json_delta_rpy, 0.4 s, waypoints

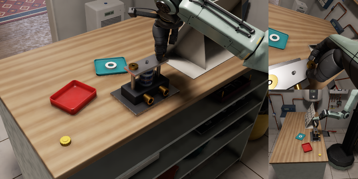R 602 -24 151, 1 1 -100, 44 -90 0, 27, tips 19 33 149, 31 78 151, 8 80 150, -13 48 80. Camera 208 685 628, 45 -64 -62, -81 -58 2

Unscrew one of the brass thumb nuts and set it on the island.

{"arm": {"position": {"x": 0.6, "y": -0.1, "z": 0.8}, "rotation": {"roll": -0.3, "pitch": 0.4, "yaw": -23.3}, "grip": 0.06, "thumb": {"thumb_x": 1.3, "thumb_y": 11.1, "thumb_z": -1.7}, "index": {"index_x": -0.5, "index_y": -8.8, "index_z": -1.8}, "middle": {"middle_x": 0.0, "middle_y": -7.1, "middle_z": -1.6}, "ring": {"ring_x": 0.0, "ring_y": 0.0, "ring_z": -1.0}}}
